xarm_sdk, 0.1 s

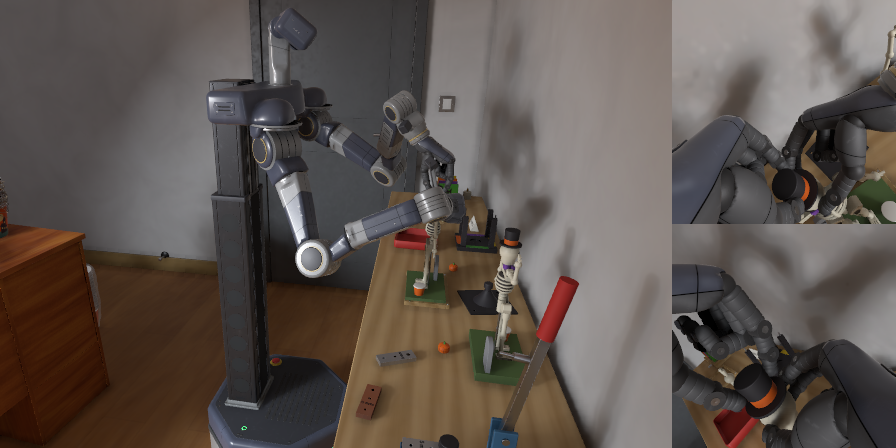R 496 -113 264, -39 83 -41, 91 42 0, 30, tips 15 24 124, 24 69 125, 5 67 125, -10 42 56, -22 42 51. L 494 -109 311, 0 -3 -100, -100 8 -1, 13, tips 15 -27 124, 15 -66 126, 7 -45 64, -10 -42 57, -22 -42 52. Base. Camera 434 -1328 648, -16 92 -35, 98 18 1
right.set_servo_cartesian([495.8, -112.8, 263.6, 179.5, -65.8, 115.5])
right.set_gripper_position(262)
right.move_thumb(14.8, 23.6, 124.1)
right.move_index(23.6, 69.2, 125.4)
right.move_middle(5.4, 67.1, 124.8)
right.move_ring(-10.0, 42.3, 56.1)
right.move_little(-21.9, 42.2, 50.8)
left.set_servo_cartesian([493.6, -108.7, 311.1, -179.6, -1.5, -94.7])
left.set_gripper_position(118)
left.move_thumb(14.7, -27.2, 124.3)
left.move_index(15.2, -66.0, 125.8)
left.move_middle(6.5, -44.9, 63.6)
left.move_ring(-10.5, -42.0, 56.8)
left.move_little(-22.1, -41.6, 51.7)
base.move(0.0, 0.0, 0.0)

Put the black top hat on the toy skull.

right.set_servo_cartesian([496.2, -113.3, 263.6, 179.7, -65.8, 115.4])
right.set_gripper_position(132)
right.move_thumb(19.1, 58.3, 111.2)
right.move_index(21.9, 50.3, 119.5)
right.move_middle(5.2, 51.6, 118.1)
right.move_ring(-10.4, 41.8, 56.7)
right.move_little(-21.6, 42.2, 50.7)
left.set_servo_cartesian([494.0, -108.8, 310.5, -179.6, -1.4, -94.7])
left.set_gripper_position(178)
left.move_thumb(14.6, -22.4, 124.2)
left.move_index(15.0, -70.9, 125.7)
left.move_middle(6.5, -45.0, 65.7)
left.move_ring(-10.5, -41.4, 58.8)
left.move_little(-22.0, -40.6, 53.4)
